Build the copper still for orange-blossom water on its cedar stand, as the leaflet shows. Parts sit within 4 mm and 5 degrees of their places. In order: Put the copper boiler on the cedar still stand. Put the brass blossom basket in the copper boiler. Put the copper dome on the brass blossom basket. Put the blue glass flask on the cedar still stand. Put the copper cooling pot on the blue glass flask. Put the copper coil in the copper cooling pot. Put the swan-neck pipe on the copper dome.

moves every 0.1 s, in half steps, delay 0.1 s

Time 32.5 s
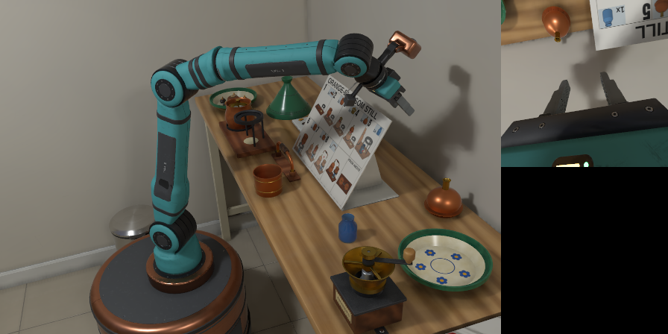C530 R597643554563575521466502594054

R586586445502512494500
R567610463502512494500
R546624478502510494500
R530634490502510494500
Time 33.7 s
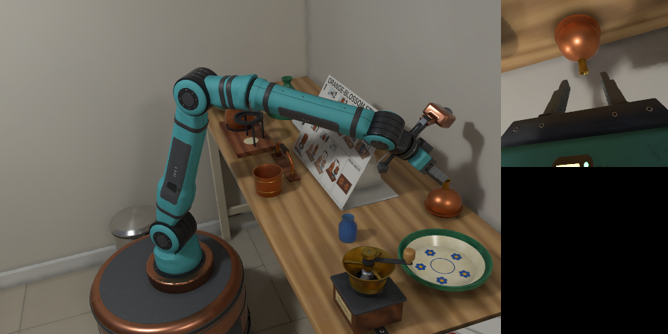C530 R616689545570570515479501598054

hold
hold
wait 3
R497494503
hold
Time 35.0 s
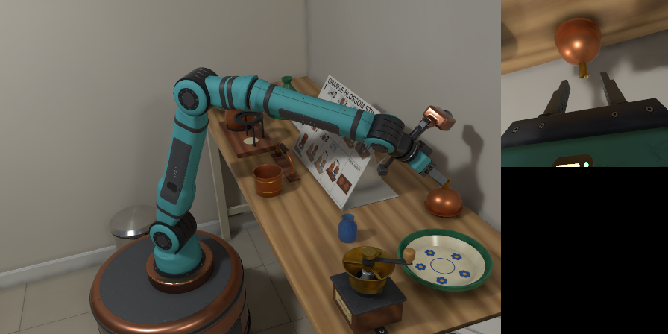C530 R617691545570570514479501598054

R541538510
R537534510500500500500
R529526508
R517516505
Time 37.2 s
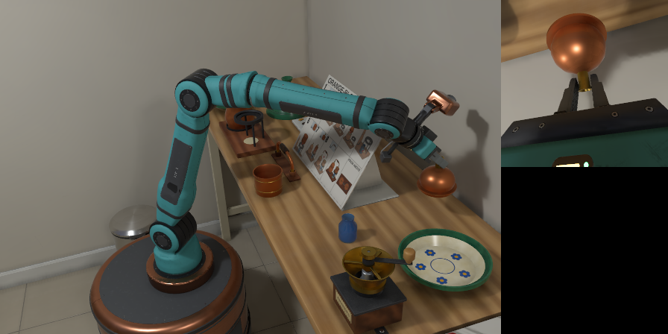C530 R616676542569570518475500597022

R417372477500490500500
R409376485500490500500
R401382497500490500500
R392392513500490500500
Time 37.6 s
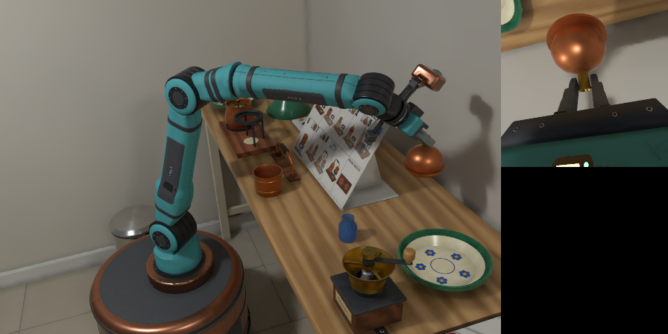C530 R601654538567571522469500595022

R384402529500490500500
R379418547500488500500
R377432561500488500500
R375448573500488500500
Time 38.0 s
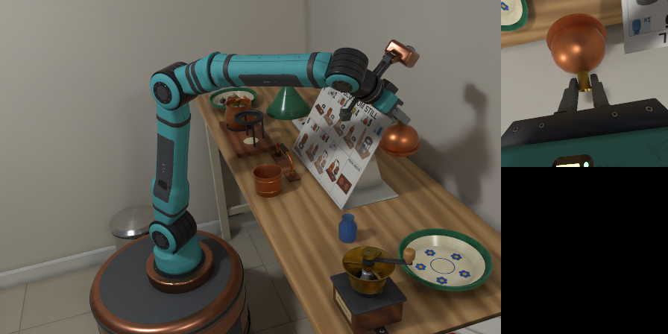C530 R583639542566571526464500593022

R375460583500488500500
R376470592500488500500
R377478596500488500500
R379484599500488500500
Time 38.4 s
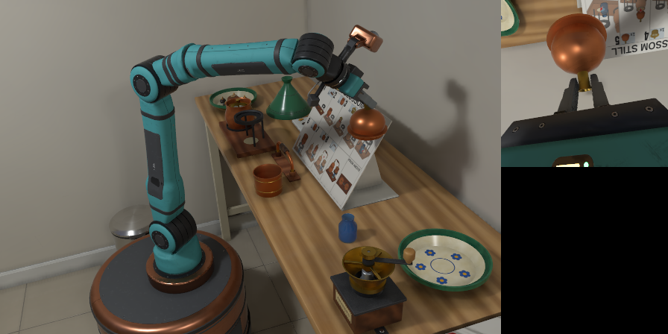C530 R564633555564570530458500591022

R380486599500486500500
R380486599500486500500
R380486599499486502500
R380486599499488502500
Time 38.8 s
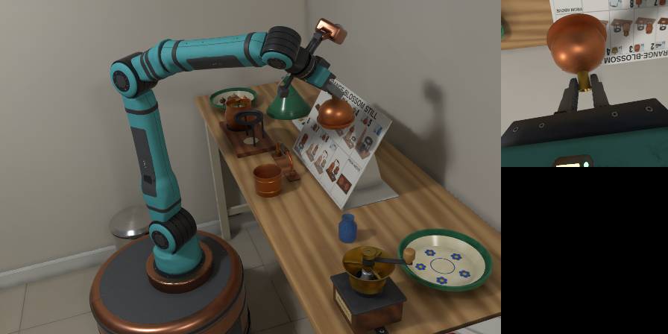C530 R548632568563570534452500588022

R380488599500488500500
R382488602500488500500
R383492604500486500500
R388496608500486500500
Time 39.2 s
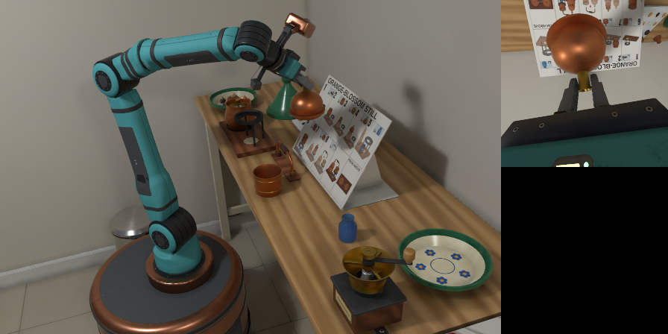C530 R527630586560570538446500584022

R392500611502486501500
R398504617502488501500
R406510621500488500500
R413516625500488500500
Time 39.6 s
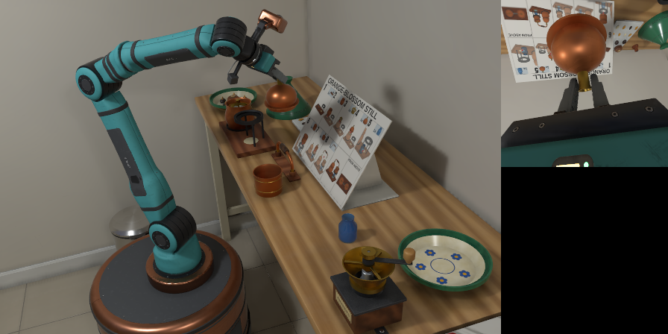C530 R510631603557570542440500580022

R418522627500486500500
R428526629502486501500
R437530628502488501500
R446532624502488501500
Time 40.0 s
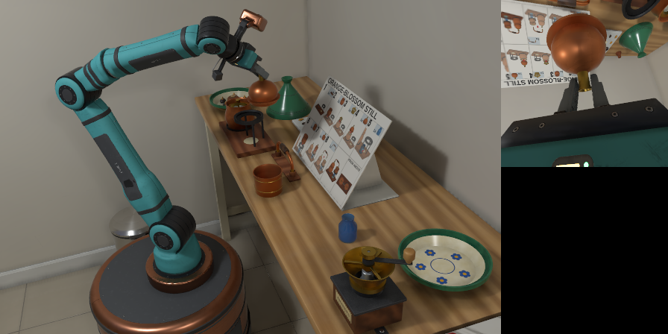C530 R499634621554571545436500577022

R454534618502490501500
R462534612502490501500
R468534607502490501500
R470534606500490500500
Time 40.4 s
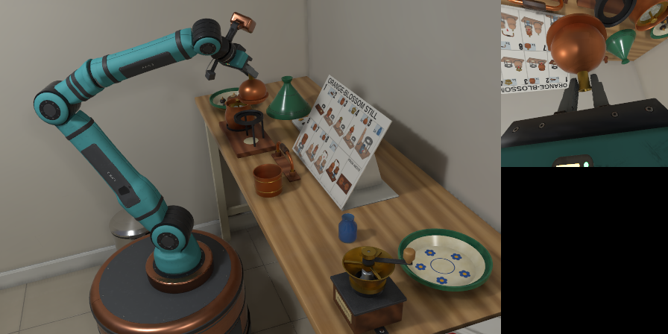C530 R491640640551571548432500573022

R473534604500490500500
R473534604
R473534604502492499500
R472532606502492499500
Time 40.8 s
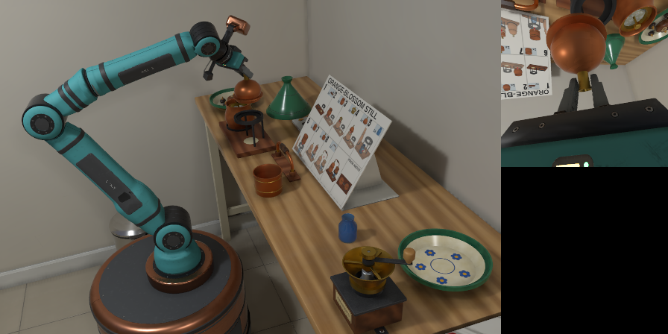C530 R487646657549571550428500570022

R474534607502490499500
R473536611502490501500
R472536613502492501500
R471538618502492501500
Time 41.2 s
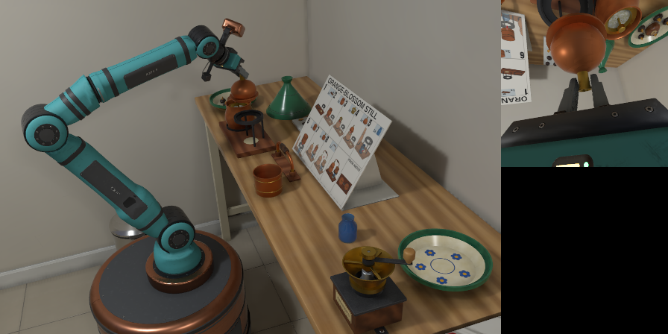C530 R482652675547571553425500566022

R470540622502492501500
R469542624502492501500
R470544614502492501500
R475542597
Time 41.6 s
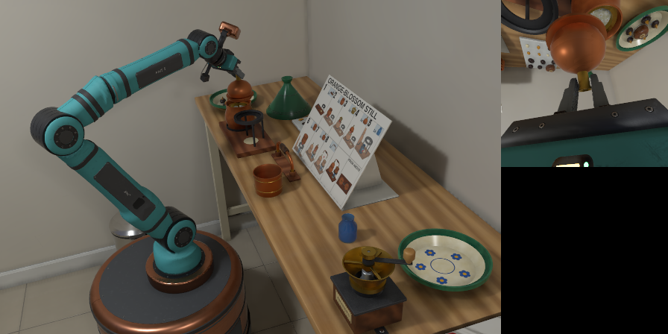C530 R477659694545571555423500563022

R480536571500494500500
R487530546
R493520525
hold
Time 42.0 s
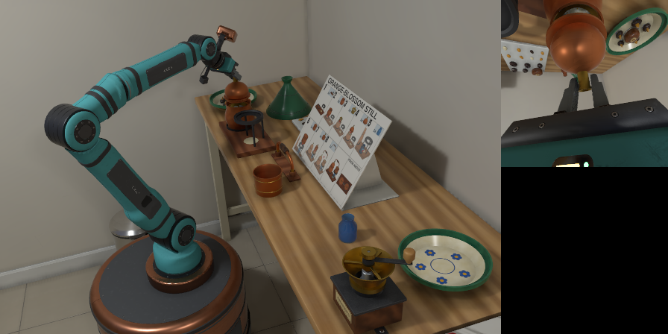C530 R474665705543571556421500561022

hold
R498498501
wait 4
R500498500
R500500500
hold
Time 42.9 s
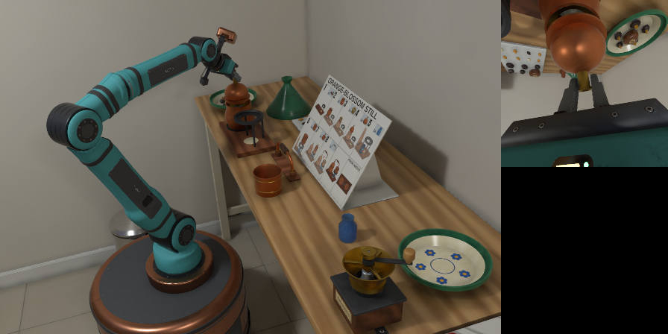C530 R474666705543571556421500561022

hold
hold
R499502498
R501508498501500498500
R501514498
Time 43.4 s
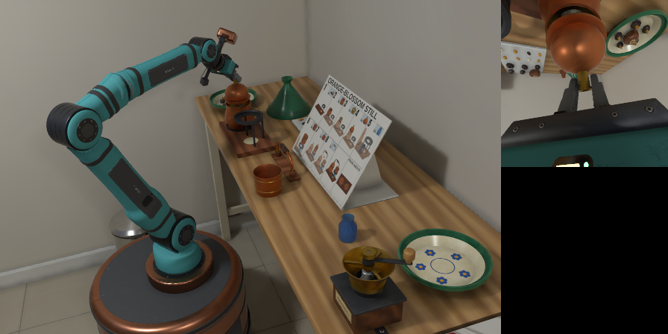C530 R474666705543571556421500561022

R500516500
R498514499
R498514499
R498514499
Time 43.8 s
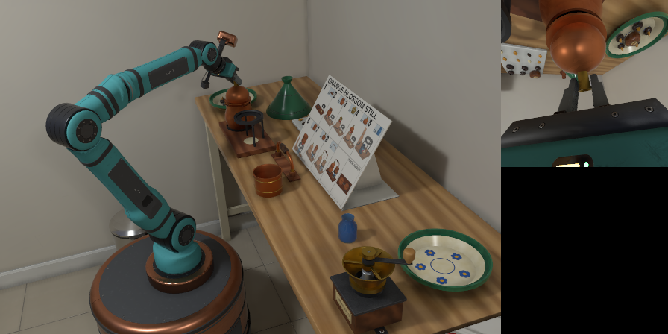C530 R474669705543570556421500561022

R498512499
hold
R498502499
hold
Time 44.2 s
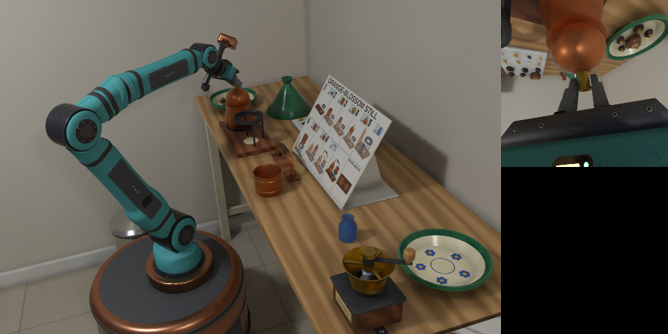C530 R474671705543570556421500561022

hold
hold
R498500501500500500520
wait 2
R500498500
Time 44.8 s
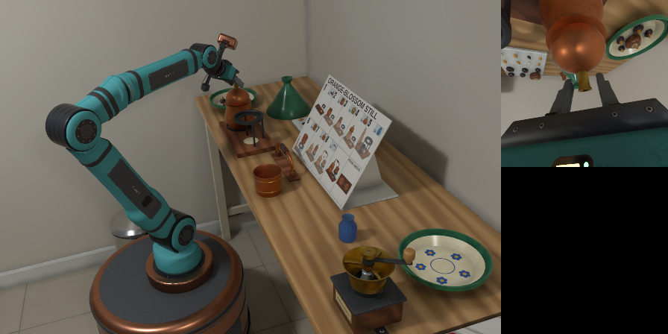C530 R474671705543570556421500561042

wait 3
R490488491
R482476482
R477466473500502500500
R474462468500504500500
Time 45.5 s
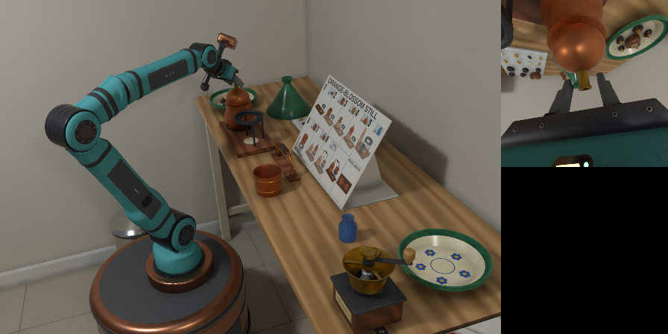C530 R473670704543570556421500561042

R483470458500506500500
R495480445500510500534
R514494421500514500500
R530506400499518502500
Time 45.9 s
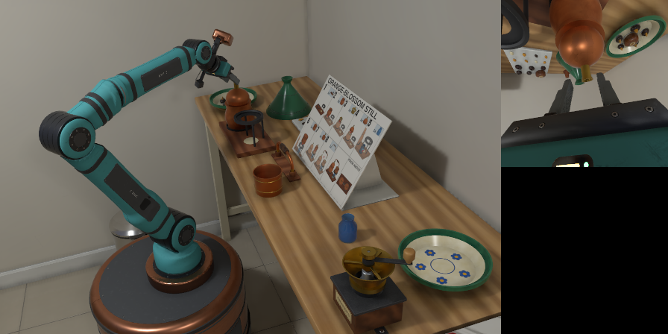C530 R471665696545570555423500564057

R541514383499524502500
R548520374498526501500
R550522373498528501500
R552524375498530501500
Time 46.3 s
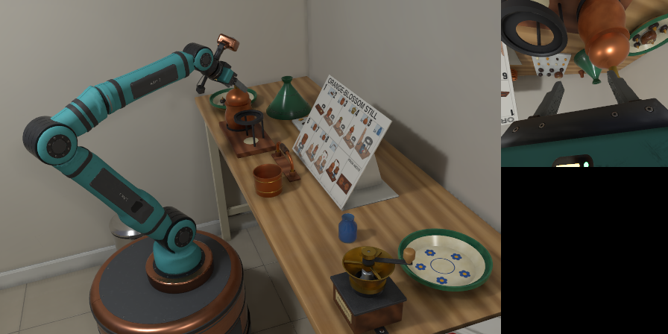C530 R476667681550571550430499571076

R552524375498530501500
R552524373498532501500
R555526372498532501500
R555526372498534501500
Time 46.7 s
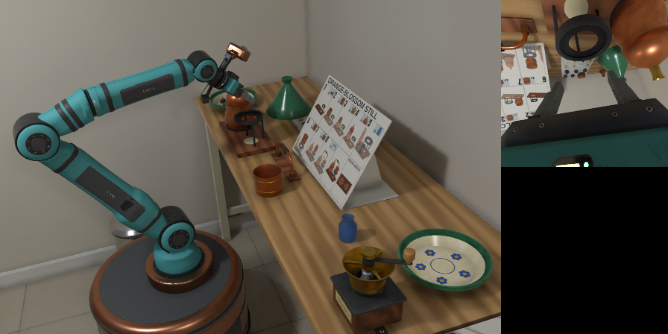C530 R486671659557572541443498582076

R555526370498536501500
R557526366498538501500
R558528362498538501500
R559528359498540501500
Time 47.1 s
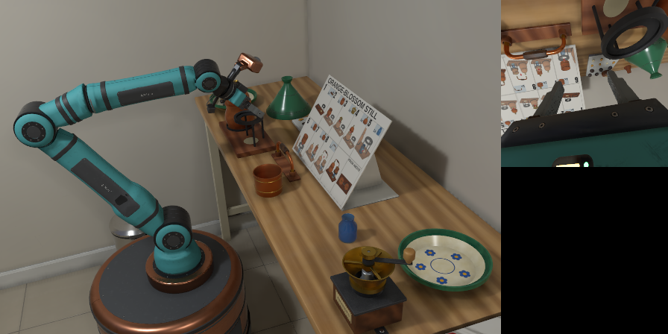C530 R494675639563572529460498591076

R559528357497540503500
R558528354497542503500
R558528354497542503500
R558528354497542503500
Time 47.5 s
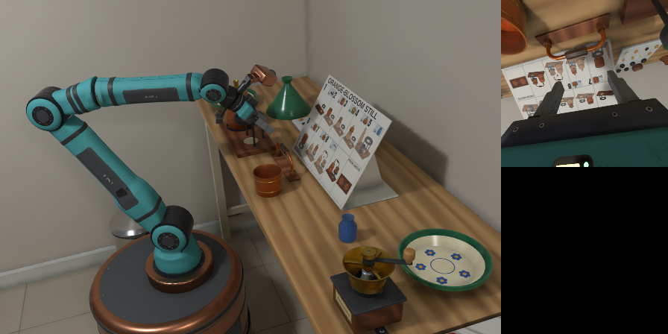C530 R503679617566573515480498598076

R556528354498540501500
R556528354498540501500
R556528354498540501500
R555528356497540503500
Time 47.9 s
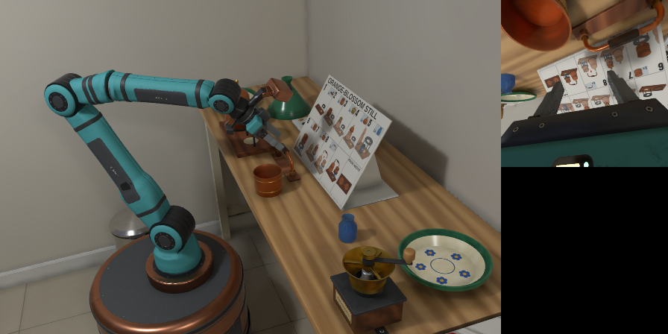C530 R512684595567574501501498600076

R555530356497538503500
R555528356497538503500
R553528355498538501500
R553528357498536501500
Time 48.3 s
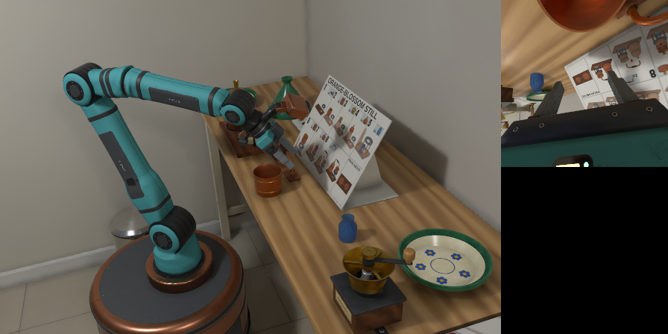C530 R521688572564575487521499598076

R553530357498534501500
R554530359498532501500
R554532361498532501500
R554534368498530501500
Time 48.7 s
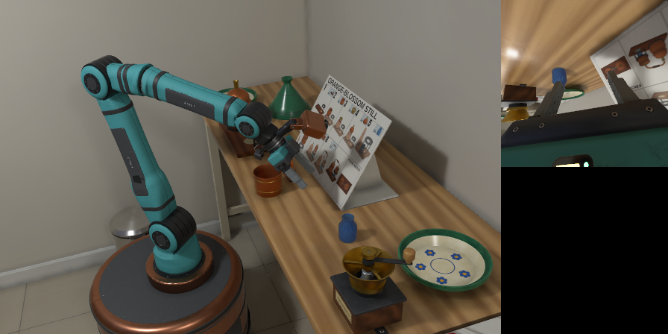C530 R530693550560576475539499592076

R553536380498526501500
R550536398498522501500
R542536418498518501500
R533530443
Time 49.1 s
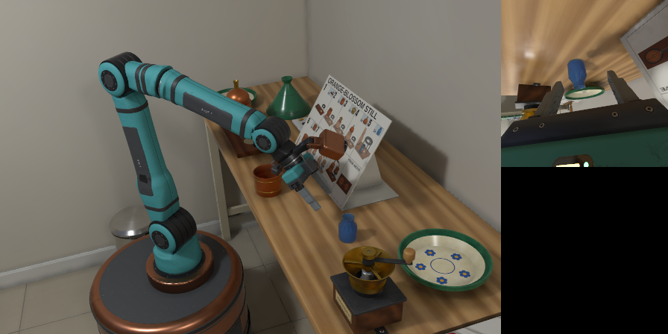C530 R538699532555576467551500586076

R522524465500508500500
R513514483
hold
R501500498498502499500
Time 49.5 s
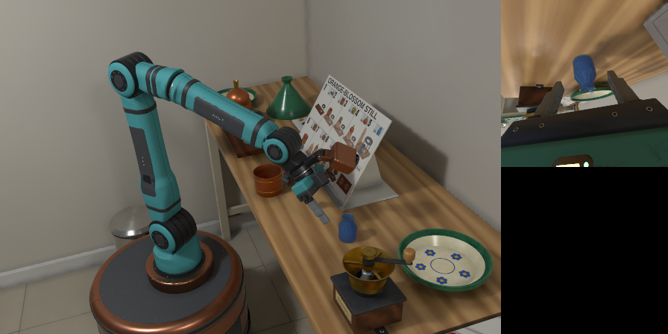C530 R542703526553577464555500584076

hold
hold
R498498501500500500500
R500500500
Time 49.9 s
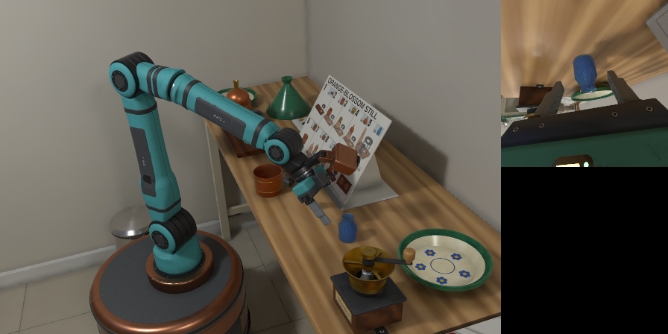C530 R542703526553576463556501583076

R507510496
R515522490
R525536484502500501500
R533544480
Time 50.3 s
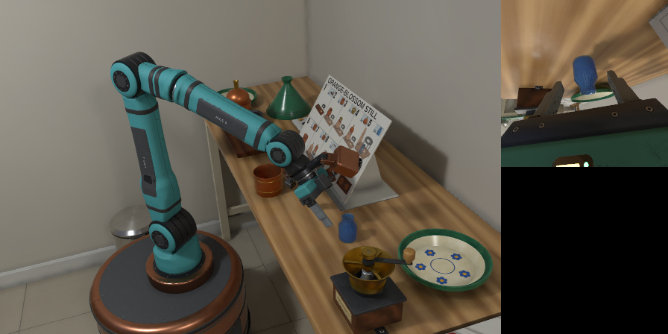C530 R544706524553577464555501583076

R536548477
R531544480
R523534484
R515522490
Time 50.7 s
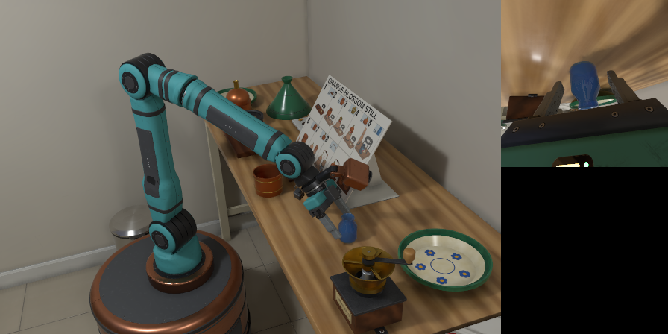C530 R549713521553577464555500583076

R510512494
hold
hold
hold
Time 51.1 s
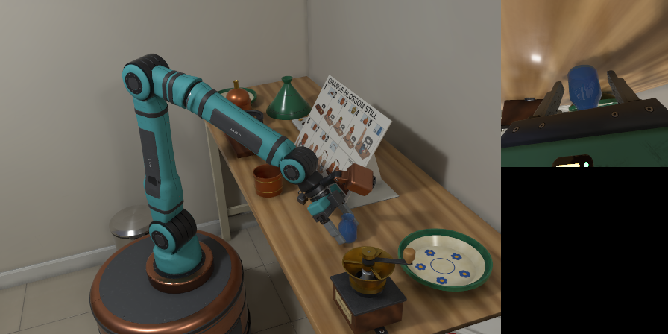C530 R551716520553577464555500583076

R498496501
hold
hold
R495494503
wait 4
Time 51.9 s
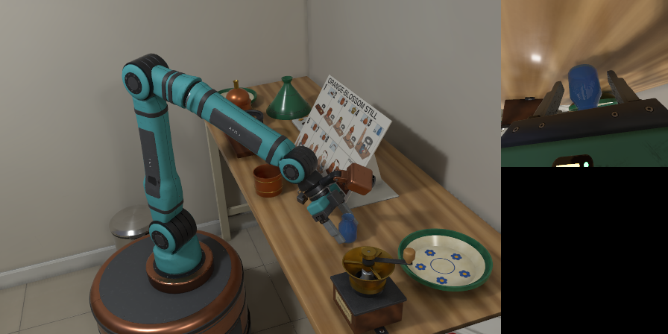C530 R551715520553577464555500583076

R499498502500500500460
hold
hold
hold
hold
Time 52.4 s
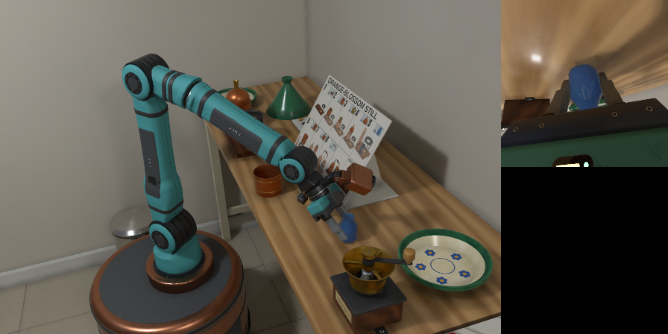C530 R551716520553577464555500583048

hold
R498480501
R498462501
R497430503500496500500
R497404503500492500500
R496380505500490500500
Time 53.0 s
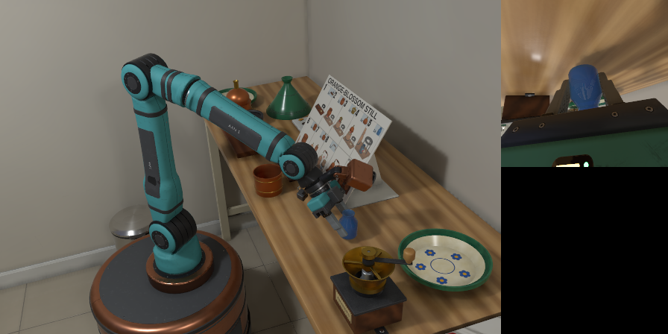C530 R551709520553577465555500584048

R496366507501488498500
R490360514501486498500
R480364526501484498500
R464384548500484500500
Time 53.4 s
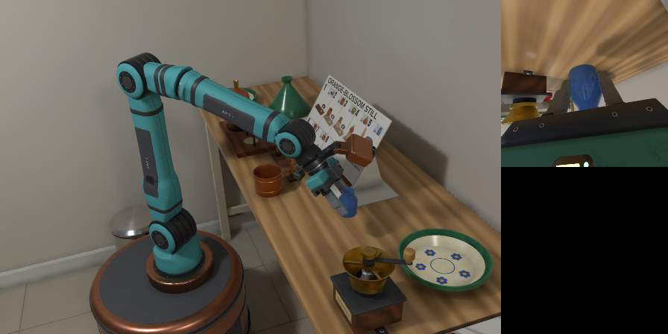C530 R550689522556577469549500587048

R444406572500484500500
R428438592500484500500
R416466605500482500500
R412492612500480500500
